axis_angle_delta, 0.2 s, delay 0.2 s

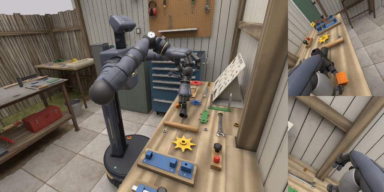R 494 -326 312, 40 1 -92, 90 -22 39, 43, tips 15 18 124, 24 75 125, 6 76 125, -10 40 66, -21 39 60. L 453 -148 39, -13 -4 -99, -2 100 -3, 14, tips 15 -26 125, 15 -66 125, 6 -45 63, -10 -42 56, -22 -41 51. Base. Camera 455 -1002 508, -24 87 -42, 97 23 -8

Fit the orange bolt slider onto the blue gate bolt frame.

right position: 0.0 0.0 0.0; thumb: 0.0 0.0 0.0; index: 0.0 -0.1 0.0; middle: 0.0 -0.1 0.0; ring: 0.0 0.0 0.0; little: 0.0 0.0 0.0
left position: 0.2 0.2 0.2; rotation: -0.06 -0.99 -0.16 17.2; gripper: 0.0; thumb: 0.1 -1.5 -0.3; index: 0.2 1.4 -0.4; middle: 0.0 -0.1 -0.1; ring: 0.0 -0.1 -0.1; little: 0.0 -0.1 -0.1
base: 0.0 0.0 0.0
